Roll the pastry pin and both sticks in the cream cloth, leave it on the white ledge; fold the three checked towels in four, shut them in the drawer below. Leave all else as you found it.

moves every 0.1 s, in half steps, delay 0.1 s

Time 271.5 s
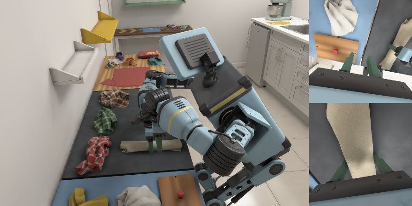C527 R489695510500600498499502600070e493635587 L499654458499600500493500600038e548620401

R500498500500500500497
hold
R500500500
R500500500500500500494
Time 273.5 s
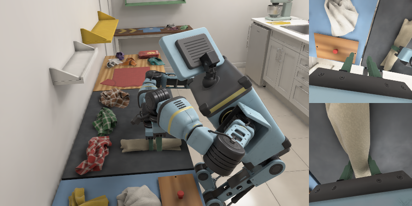C527 R489695510500600499500501600040e493635587 L499654458499600500493500600038e548620401

hold
R500500498500500500494
hold
R500500500
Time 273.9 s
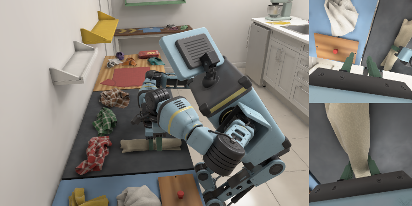C527 R489695510500600499500501600038e493635587 L499654458499600500493500600038e548620401

hold
R500500500498500500494
hold
hold
hold
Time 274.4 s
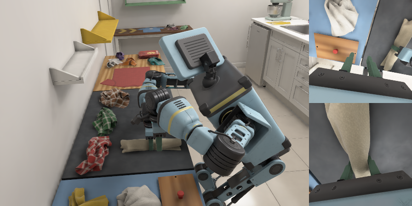C527 R489695510500600498500502600038e493635588 L499654458499600500493500600038e548620401

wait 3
R500496500
R500492500
R500486500
R500482500
R500478500e502482498
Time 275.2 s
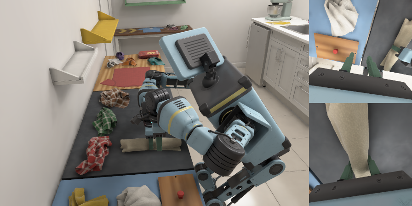C527 R489693510500600498499502600038e493634588 L499654458499600500493500600038e548620401

R500472502e504478500 Le498500502
R500466504
R498462504
R500466504
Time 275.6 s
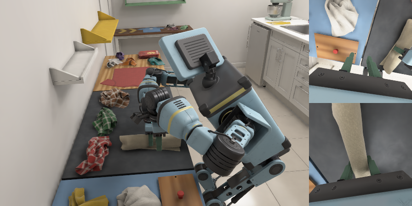C527 R489686511500600498499502600038e493630588 L499653458499600500493500600038e548620401

R500462504
R500468504
R500476504
R500488502
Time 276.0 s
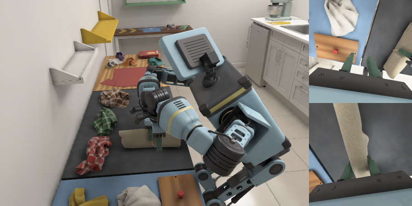C527 R489679512500600498499502600038e494627589 L499654458499600500493500600038e548620401

hold
hold
hold
hold
